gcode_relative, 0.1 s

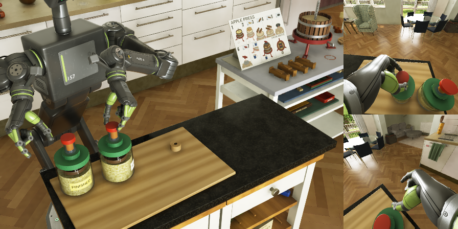R 459 -380 232, 62 17 -77, 26 -97 0, 46, tips 15 5 124, 15 88 125, 7 43 74, -10 40 66, -22 39 60. L 506 -155 212, 8 -58 -81, -99 -14 1, 23, tips 15 -20 124, 15 -72 126, 6 -44 66, -10 -41 59, -21 -40 53. Base. Camera 1318 -705 888, -59 59 -56, 71 70 -2

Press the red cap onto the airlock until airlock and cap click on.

T1 G91 G1 X0.0 Y0.0 Z0.0 A0.0 B0.0 C0.0 S45.3
T2 G91 G1 X0.0 Y0.0 Z0.0 A0.0 B0.0 C0.0 S8.1
T2 M100 (thumb) -1.0 8.5 1.5
T2 M100 (index) -1.0 -7.4 1.7
T2 M100 (middle) 0.0 0.0 1.6
T2 M100 (little) 0.0 0.3 0.9
